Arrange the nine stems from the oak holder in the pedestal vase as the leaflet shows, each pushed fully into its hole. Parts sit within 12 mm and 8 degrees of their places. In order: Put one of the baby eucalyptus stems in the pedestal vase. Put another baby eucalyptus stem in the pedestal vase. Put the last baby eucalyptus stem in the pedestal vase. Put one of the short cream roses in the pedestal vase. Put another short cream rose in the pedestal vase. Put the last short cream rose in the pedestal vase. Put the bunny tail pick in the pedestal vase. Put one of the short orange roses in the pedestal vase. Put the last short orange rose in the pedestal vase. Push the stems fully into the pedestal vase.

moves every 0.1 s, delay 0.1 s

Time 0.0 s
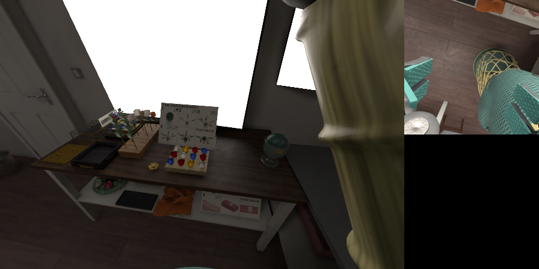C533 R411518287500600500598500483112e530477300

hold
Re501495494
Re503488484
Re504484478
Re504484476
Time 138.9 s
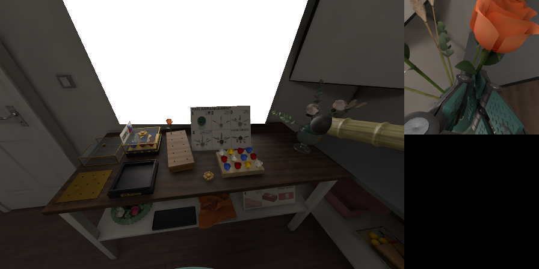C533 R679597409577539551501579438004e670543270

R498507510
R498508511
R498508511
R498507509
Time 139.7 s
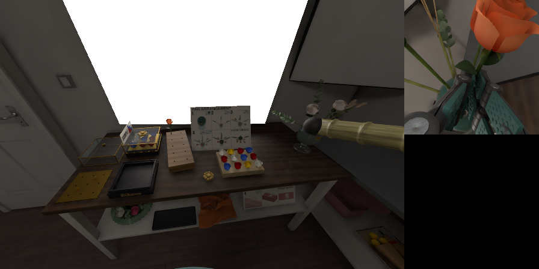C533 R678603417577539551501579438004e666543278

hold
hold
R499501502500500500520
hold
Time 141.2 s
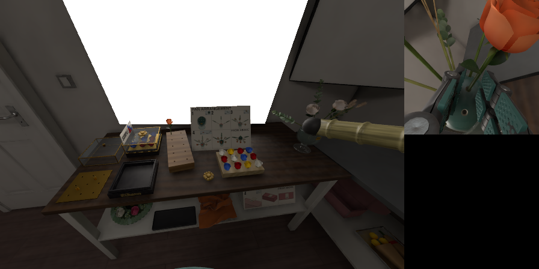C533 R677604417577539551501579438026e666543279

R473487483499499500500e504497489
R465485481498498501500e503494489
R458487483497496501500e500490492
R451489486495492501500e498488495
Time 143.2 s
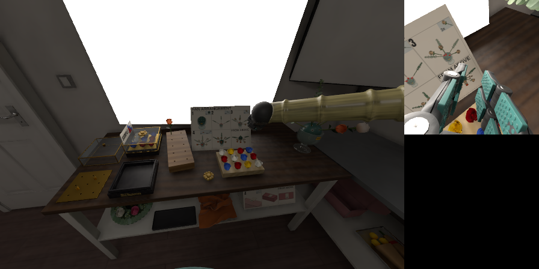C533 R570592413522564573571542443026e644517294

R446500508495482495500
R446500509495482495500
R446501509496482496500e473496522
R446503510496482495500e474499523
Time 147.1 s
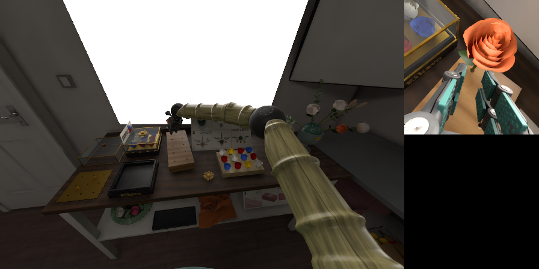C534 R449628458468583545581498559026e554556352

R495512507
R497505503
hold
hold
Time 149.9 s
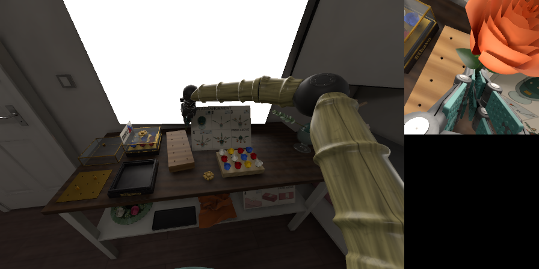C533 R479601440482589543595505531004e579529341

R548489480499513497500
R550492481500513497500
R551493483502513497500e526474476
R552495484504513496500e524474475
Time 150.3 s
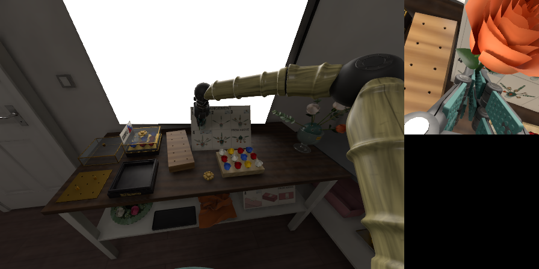C533 R501596431493589546599502511004e593518331

R552497485505513495500
R553499488505513495500
R553500489506512495500
R554502490508511494500
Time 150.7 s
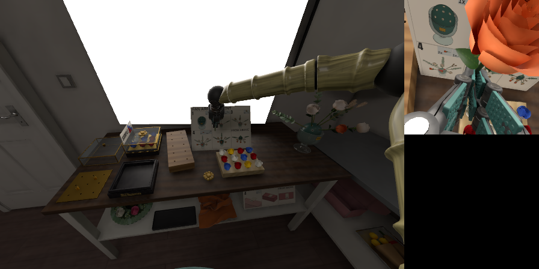C533 R524595424508585553600496492004e604508320

R554502491509510493500
R553503492509510493500
R554504492510509493500e518494483
R554505493511508492500e520498484
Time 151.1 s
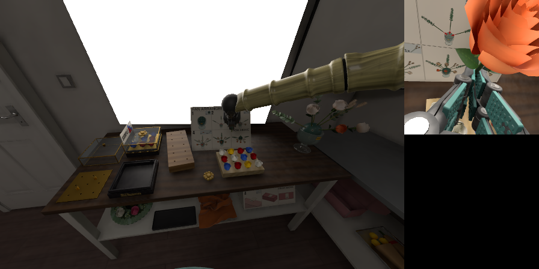C533 R547597420524575561597488477004e612503311

R554505494511507492500
R553505494512506492500
R553505494512505492500e522505487
R553505494512504491500e524509488
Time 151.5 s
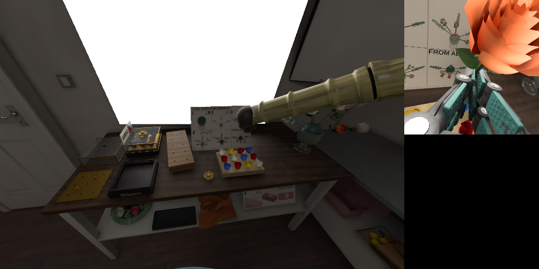C533 R571599417538560570592483465004e621502304

R554505494512503491500e525510487
R553504494512502491500e526512486
R552503493512501491500e527514485
R553503493512500491500e528516483
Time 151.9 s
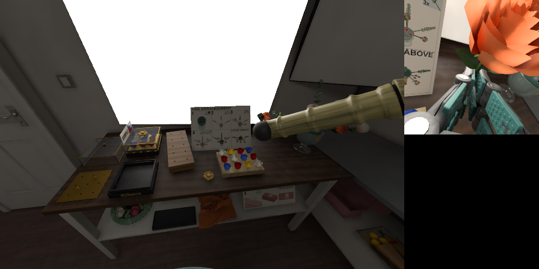C533 R594601414547541578588477459004e633507297

R553502493512500491500e529517482
R553501492511499491500e530518479
R552501492511498491500e530519477
R552501492510498491500e530520475
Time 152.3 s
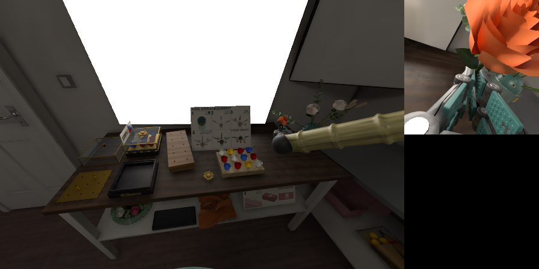C533 R618602410550521584586473456004e646514288

R553501492509497492500e529520472
R553500493508497493500e528520471
R552501494507497493500e526521471
R547503497505497494500e522519475
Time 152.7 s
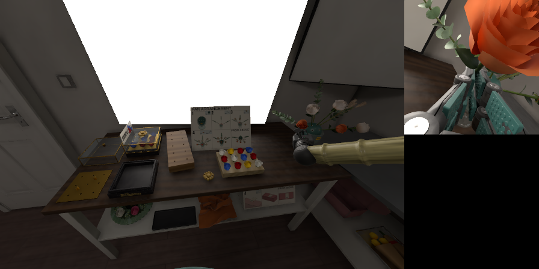C533 R641602407548504588584469456004e658523276

R541504499504497496500
R532504501503498498500
R522504502
R511502501500500499500
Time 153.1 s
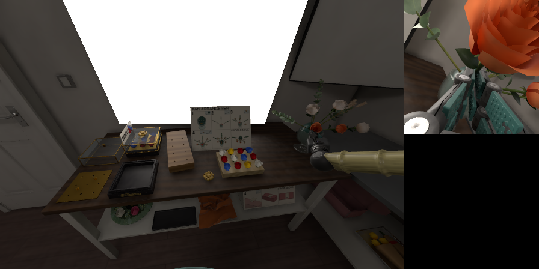C533 R658604407544497590584467457004e666530267

hold
hold
hold
hold
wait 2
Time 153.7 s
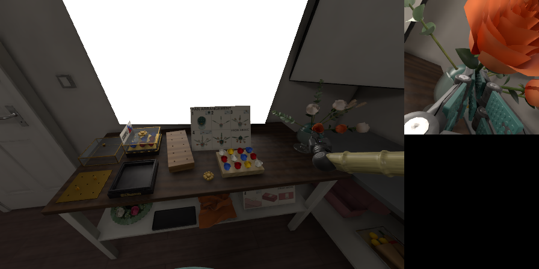C533 R659604407544497590584466457004e666531267

R498499500
hold
hold
hold
R502502503502499499500
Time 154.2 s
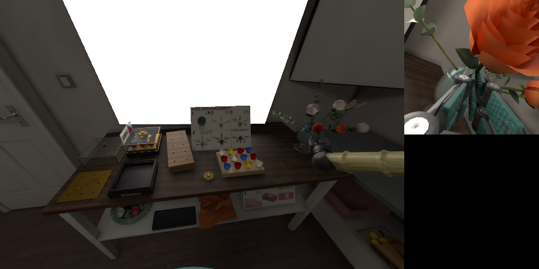C533 R659604407544497590584466457004e666531267

R504504506505498498500
R505505506
R505504506
R503502506
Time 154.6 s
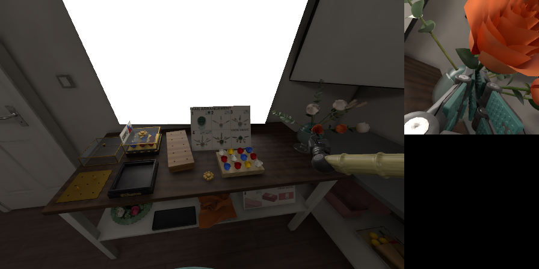C534 R661606409542492590584466458004e666534269

R503502506
R505504507
R506505509
R507505511e500507506
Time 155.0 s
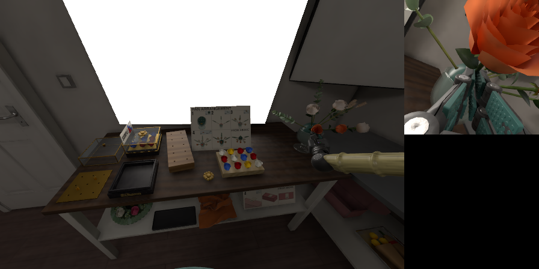C533 R663608412542492590584466457004e666535271

R507505510e500507506
R506505509500499500500
R504503507
R503502505
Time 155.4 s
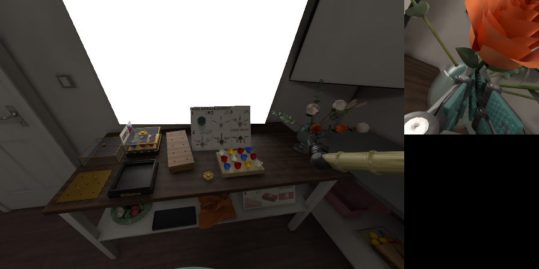C533 R667610416542492590584466458004e665537275

R502501504
hold
hold
R501501502500500500511
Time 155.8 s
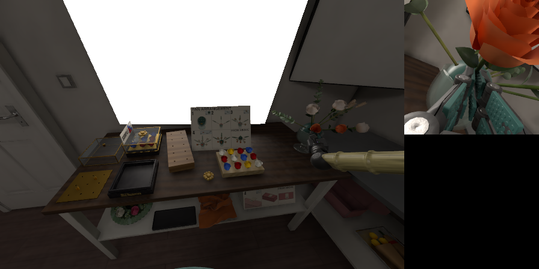C533 R667611417542492590584466458004e665538276

hold
hold
hold
R500499502
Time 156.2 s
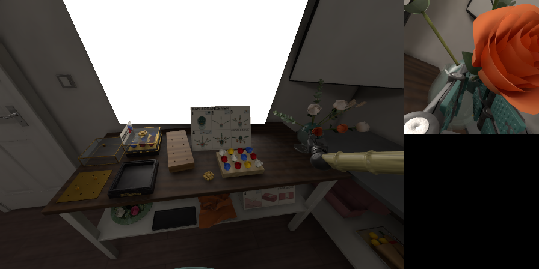C533 R667611417542492590584466458017e665538276

hold
hold
R496500493
R491501482
R486502469
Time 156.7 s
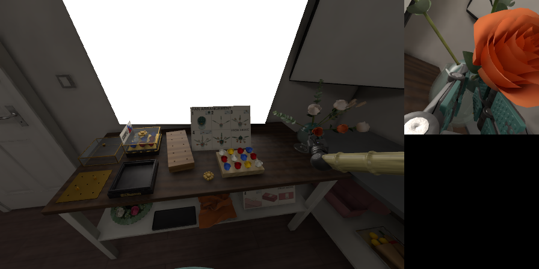C534 R666612415542492590584466458017e665537275

R482502460500500500540e512502473
R479503455500500500540e514504468
R479504452501500500540e513506468
R480504454501500500540e511507471
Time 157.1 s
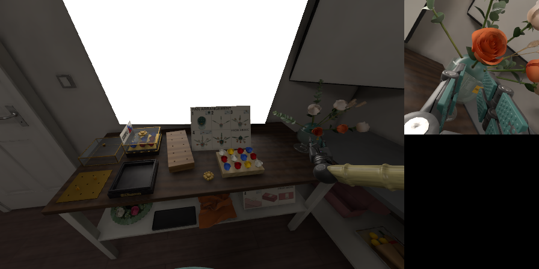C533 R658613397542493590584467458040e670538264

R481503459500500499540e510507473
R485502468500500499540e507507480
R489502478500500500532e506506484
R494501489e503504492
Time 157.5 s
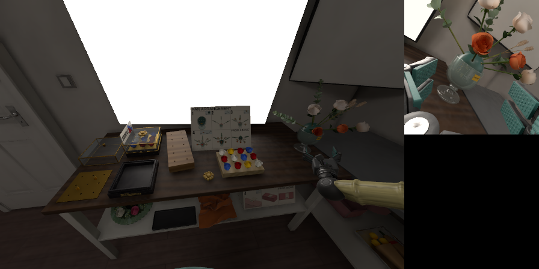C533 R651614381542492590584466458111e674540252

Re501502498
R499500500
hold
hold
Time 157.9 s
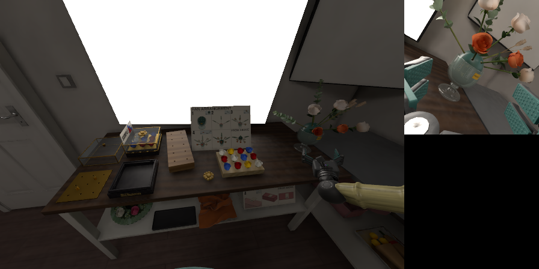C533 R650614379542492590584466458112e675541249

hold
hold
hold
hold
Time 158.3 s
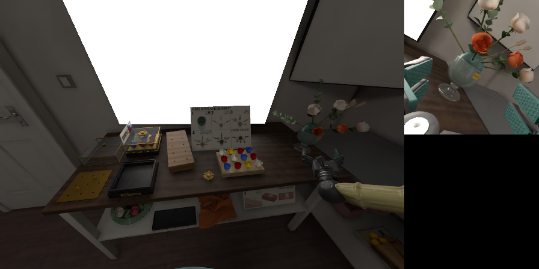C533 R650614379542492590584466458112e675541249

hold
hold
hold
hold
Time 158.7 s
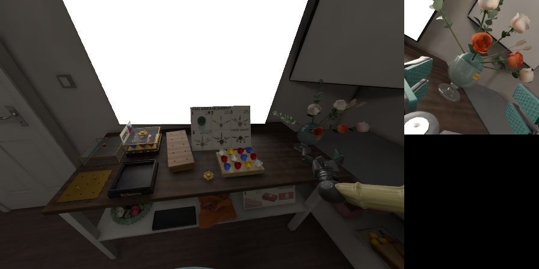C533 R650615379542492590584466458112e675541249

done
